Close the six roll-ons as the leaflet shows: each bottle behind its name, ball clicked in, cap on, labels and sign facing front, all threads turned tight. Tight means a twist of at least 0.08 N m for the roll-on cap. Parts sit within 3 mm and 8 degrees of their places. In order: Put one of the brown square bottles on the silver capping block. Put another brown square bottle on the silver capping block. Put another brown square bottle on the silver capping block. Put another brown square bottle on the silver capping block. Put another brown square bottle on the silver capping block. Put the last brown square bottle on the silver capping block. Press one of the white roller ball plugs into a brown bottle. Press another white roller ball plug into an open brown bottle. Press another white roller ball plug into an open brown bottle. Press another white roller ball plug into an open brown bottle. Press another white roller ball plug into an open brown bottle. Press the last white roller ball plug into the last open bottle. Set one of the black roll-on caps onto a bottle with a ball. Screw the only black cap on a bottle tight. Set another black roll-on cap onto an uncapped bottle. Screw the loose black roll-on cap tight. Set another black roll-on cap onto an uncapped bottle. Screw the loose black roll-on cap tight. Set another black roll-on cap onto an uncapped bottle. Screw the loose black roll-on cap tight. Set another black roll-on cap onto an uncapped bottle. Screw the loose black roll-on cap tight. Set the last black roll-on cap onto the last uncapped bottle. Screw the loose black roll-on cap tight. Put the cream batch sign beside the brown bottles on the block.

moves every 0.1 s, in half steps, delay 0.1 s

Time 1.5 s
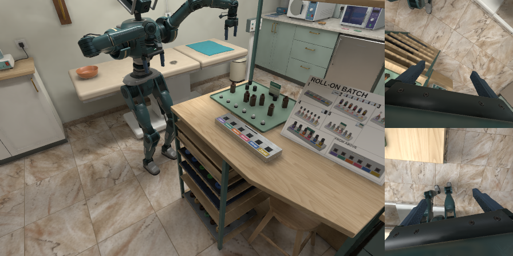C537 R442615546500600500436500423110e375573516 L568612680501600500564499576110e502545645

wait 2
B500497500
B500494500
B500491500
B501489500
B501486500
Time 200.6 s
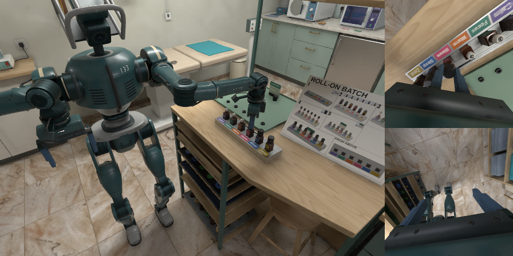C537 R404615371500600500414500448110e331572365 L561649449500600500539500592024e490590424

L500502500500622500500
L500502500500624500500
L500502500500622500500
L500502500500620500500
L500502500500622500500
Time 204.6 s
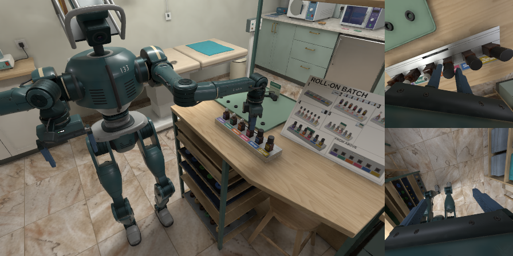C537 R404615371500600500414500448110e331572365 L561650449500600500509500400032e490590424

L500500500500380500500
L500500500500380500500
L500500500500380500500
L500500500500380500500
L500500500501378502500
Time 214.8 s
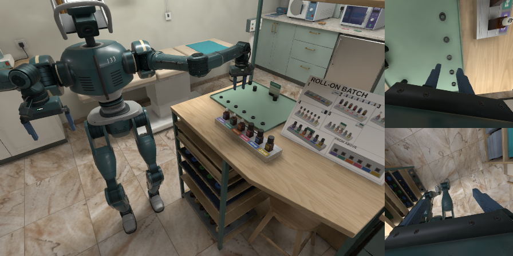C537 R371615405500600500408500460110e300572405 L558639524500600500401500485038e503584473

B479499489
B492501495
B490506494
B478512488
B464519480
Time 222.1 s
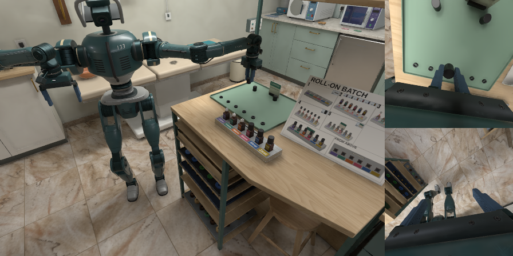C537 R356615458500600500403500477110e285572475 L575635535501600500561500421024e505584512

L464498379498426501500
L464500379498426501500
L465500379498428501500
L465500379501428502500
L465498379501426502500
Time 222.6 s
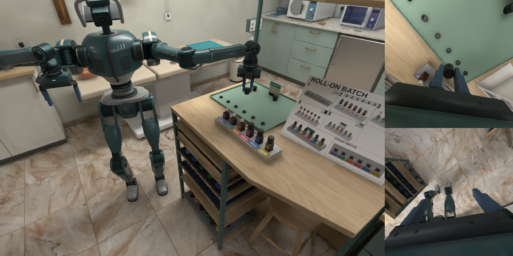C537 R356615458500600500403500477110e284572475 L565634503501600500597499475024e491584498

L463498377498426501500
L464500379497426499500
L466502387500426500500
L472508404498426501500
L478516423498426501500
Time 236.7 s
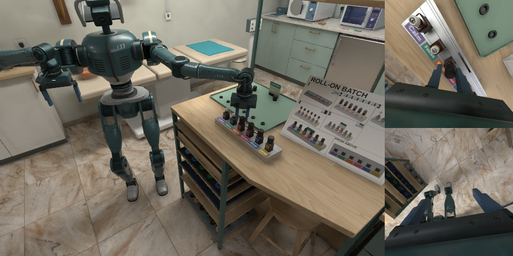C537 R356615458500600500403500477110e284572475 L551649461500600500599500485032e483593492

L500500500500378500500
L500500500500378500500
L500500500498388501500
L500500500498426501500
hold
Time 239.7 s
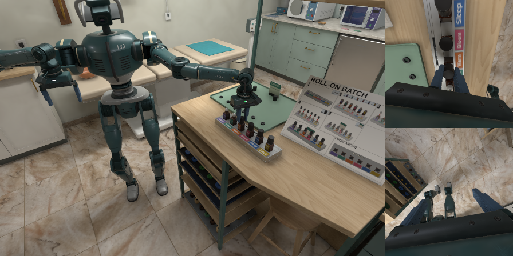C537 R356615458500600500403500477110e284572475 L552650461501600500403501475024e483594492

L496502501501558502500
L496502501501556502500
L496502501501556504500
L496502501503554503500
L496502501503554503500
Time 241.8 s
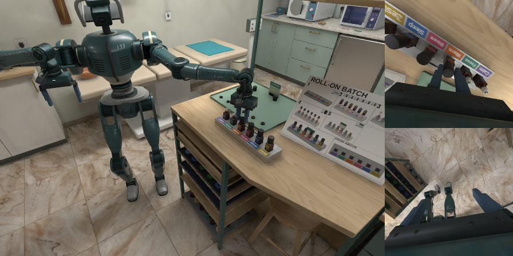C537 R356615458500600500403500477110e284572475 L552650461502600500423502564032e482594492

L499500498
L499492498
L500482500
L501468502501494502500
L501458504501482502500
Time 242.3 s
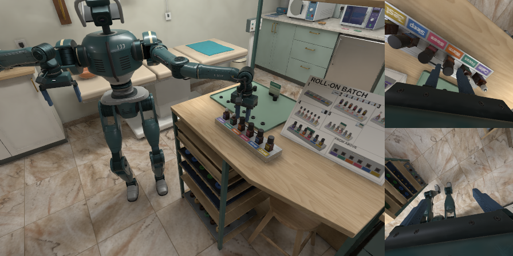C537 R356615458500600500403500477110e284572475 L552647461502600500423502564038e482593492

L506456511501458502500
L514464523499428503500
L524476534499408503500
L529488541501400502500
L528494539501398502500
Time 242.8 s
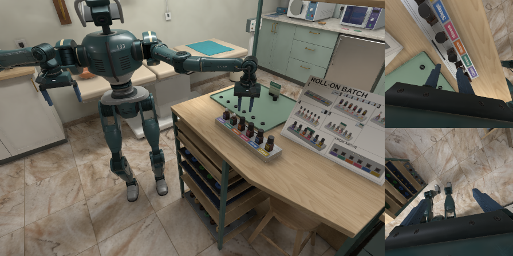C537 R356615458500600500403500477110e284572475 L556638467500600500401500512038e485588494

L522500533500400500500
L516502522500412500500
L509504514502432499500
L504504507502456499500
hold
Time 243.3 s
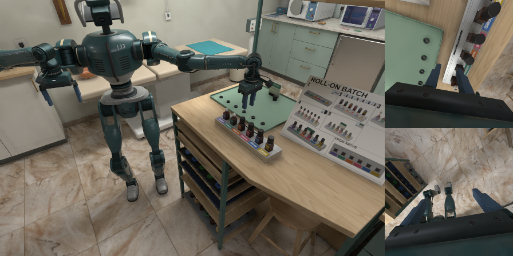C537 R356615458500600500403500477110e284572475 L560638474499600500420500440038e489587497

L500502500500496500500
hold
hold
B497502500
B488508500
B475516500
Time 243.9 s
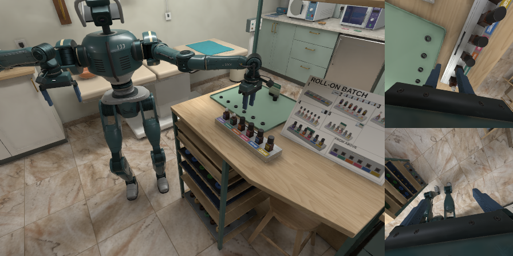C537 R356615458500600500403500477110e285572475 L560639474500600501423500436038e490588497

B464524500
B456529500
B453531500
B454530500
B460526500
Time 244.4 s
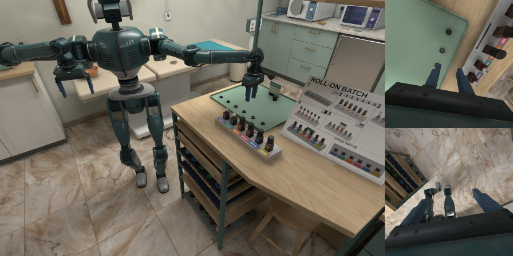C537 R363615477500600500403500477110e292572496 L567639492500600501423500436038e497588518

B470520500
B482512500
hold
B500504500
B500510500
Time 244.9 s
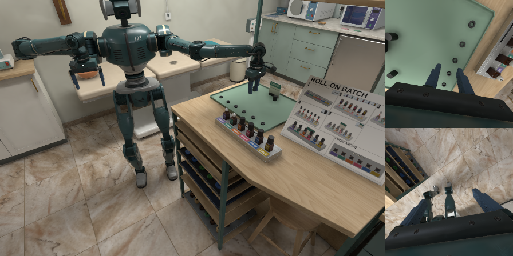C537 R370615496500600500403500477110e298572512 L574639511499600500423500436038e503588534

B497518500
B495524500
B494529500
B493532500
B493534500
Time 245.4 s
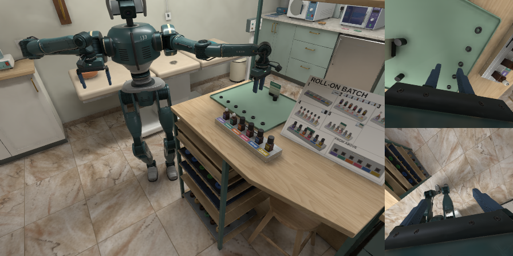C537 R379615499500600500403500477110e307572515 L583639514500600501423500436038e512588537

B493535500
B493535500
B494533500
B494531501
B495527501
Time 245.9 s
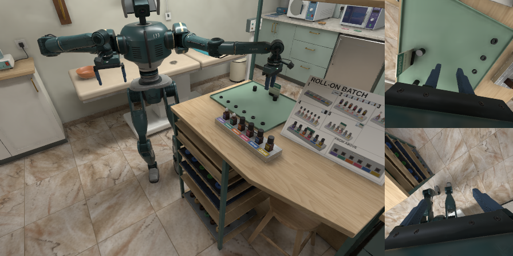C537 R396615507500600500403500477110e324572523 L600639522499600501423500436038e529588545

B496523500
B497517500
B498511500
hold
hold
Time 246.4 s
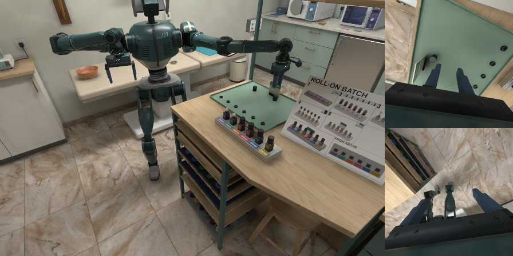C537 R407615511500600500403500477110e335572527 L611639527499600500423500436038e540588549

hold
hold
hold
hold
hold
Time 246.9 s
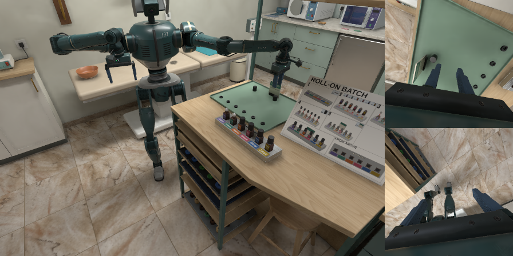C537 R407615511500600500403500477110e335572527 L611639527500600500423500436038e540588549

hold
L505500509500480500500
L513504519499456498500
L522512535499430498500
L526524546500414500500
L529544547500404500500
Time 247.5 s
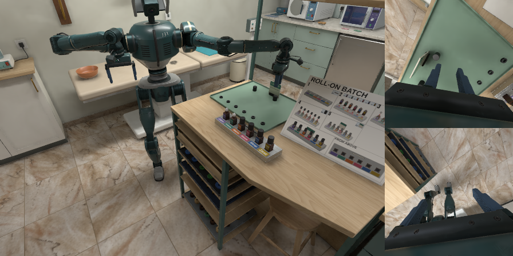C537 R407615511500600500403500477110e335572527 L613640530500600500445500417038e541588550

L524560539500402500500
L514564523500404500500
L506554511500408500500
L503538503499424498500
L501524502500446500500
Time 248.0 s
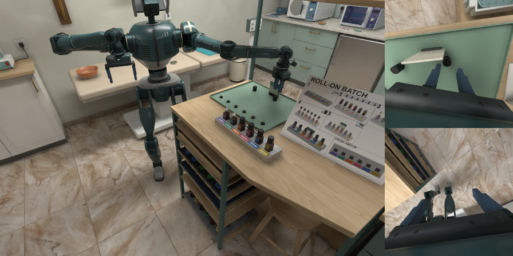C537 R407615511500600500403500477110e335572527 L618654539500600500528500404038e545595554

L500510500500472500500
L501504502
hold
hold
hold
L497508503
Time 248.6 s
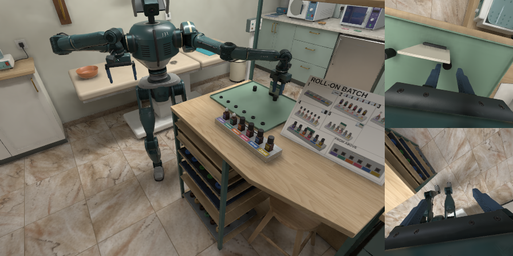C537 R407615511500600500403500477110e335572527 L618657539500600500551500414038e545597554

L496518506
L497530505
L499536503
L500530500
L500520500
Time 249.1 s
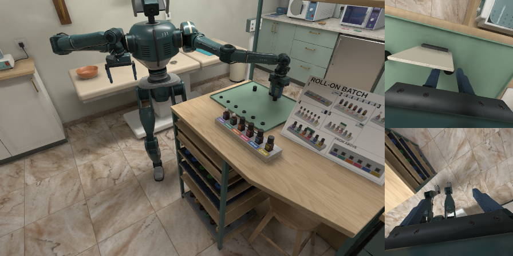C537 R407615511500600500403500477110e335572527 L618663540500600500551500414038e545600554

L500512500
L500508500
hold
hold
hold
L500500500502500499462
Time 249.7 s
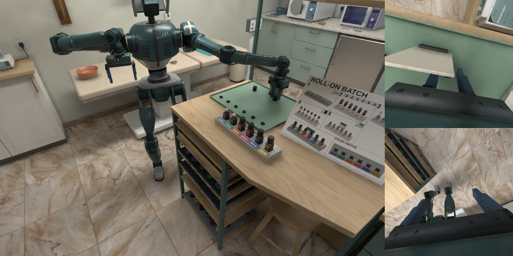C537 R407615511500600500403500477110e335572527 L618666540500600500551500414038e545601554

hold
L500500500
hold
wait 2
L500492500
L500478500
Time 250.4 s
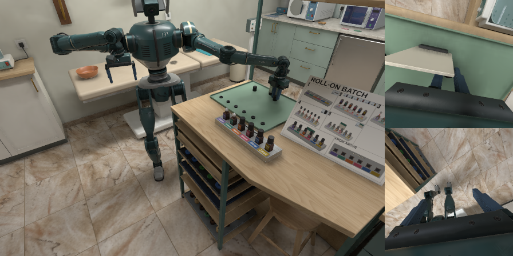C537 R407615511500600500403500477110e335572527 L618666540500600501551501414024e545602554

L497454497499496498500
L491428492499488498500
L473412477500478500500
L452412457501466502500
L433422438500458500500
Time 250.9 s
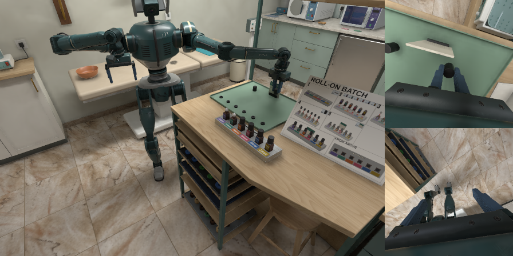C537 R407615511500600500403500477110e335572527 L615652538501600500558500419024e541594550

L419440428500456500500
L412458420500458500500
L409470417501458502500
L406480416501456502500
L406486416500456500500
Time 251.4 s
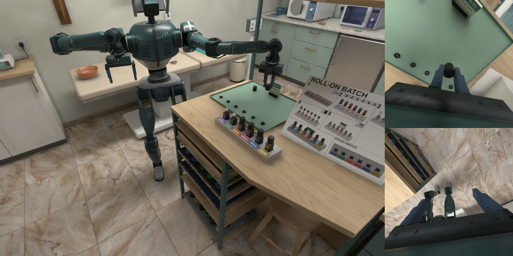C537 R407615511500600500403500477110e335572527 L594637519501600501585499447024e522586540

L406490416498458501500
L406494414498458501500
L408498415500458500500
L407500413500456500500
L409502417498456501500
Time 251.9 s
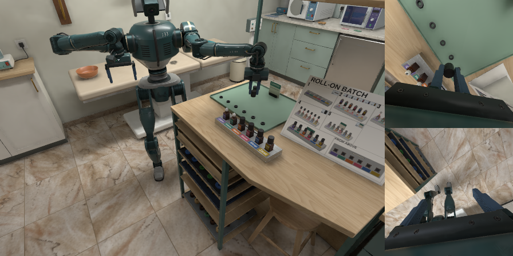C537 R407615511500600500403500477110e335572527 L569634496501600501599499484024e505586535

L409504419498456501500
L421508429498456501500
L439516445498456501500
L459520461498462501500
L478520478500470500500
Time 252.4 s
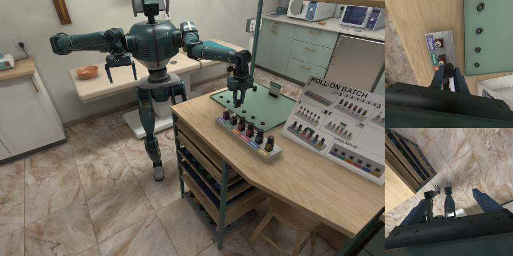C537 R407615511500600500403500477110e335572527 L547636477501600501597499524024e500586535

L492516490500480500500
L499512498
L500506500498498501500
hold
L500500500500500500500
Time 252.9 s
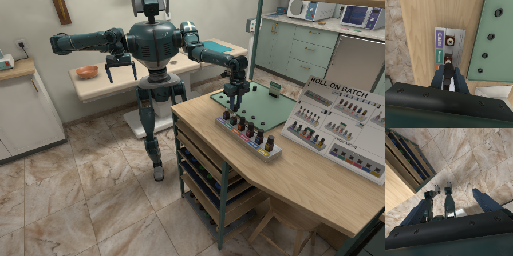C537 R407615511500600500403500477110e335572527 L544640474501600500592499539024e500588535

hold
hold
L496506501
L495512504
L494520502501500502500
L498526501
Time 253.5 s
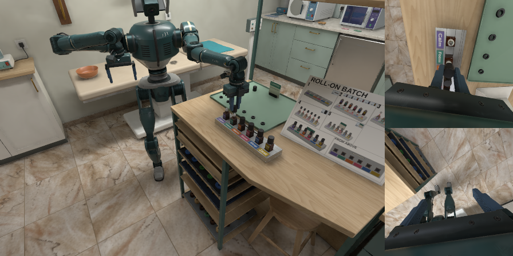C537 R407615511500600500403500477110e335572527 L544641474501600500592499539024e499589534

L500526500
L500520500
L500512500
L500510500
hold
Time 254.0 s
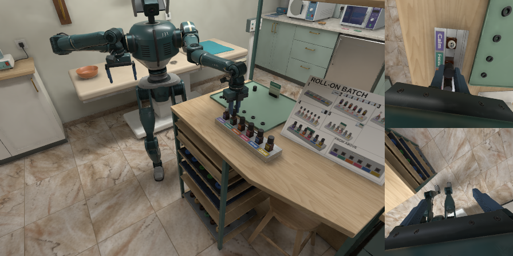C537 R407615511500600500403500477110e335572527 L544647474500600501592500539024e500591534

L500504500500508500500
L500504500500550500500
L498504501500594500500
L498504501500616500500
L500504500502620499500
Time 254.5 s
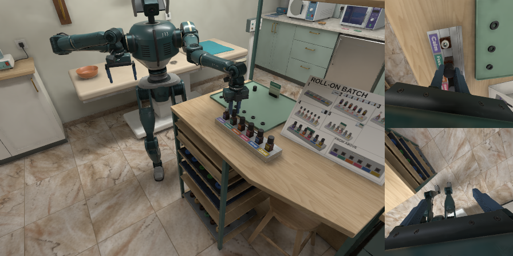C537 R407615511500600500403500477110e335572527 L544647474500600500599500516024e499592534

L501500502502620499500
L501500502500620500500
L498500501501620502500
L498500501503622501500
L498500501501622502500
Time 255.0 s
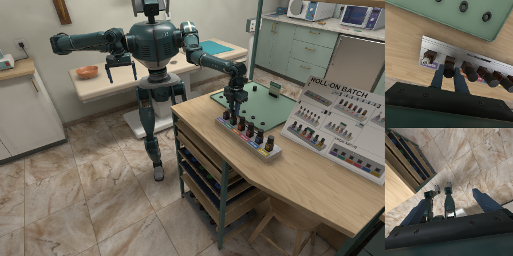C537 R407615511500600500403500477110e335572527 L544648474500600500550500414024e499592534

L498500501501620502500
L498500501501620502500
L498500501500620500500
L496500501501620502500
L496500501503620501500
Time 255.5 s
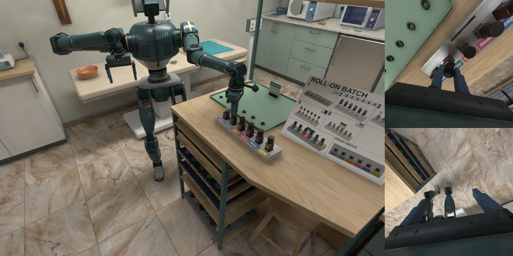C537 R407615511500600500403500477110e335572527 L544648474500600500455500411024e499592534

L498500501503620501500
L498500501501622502500
L498500501501620502500
L498500501501620502500
L498500501501620502500
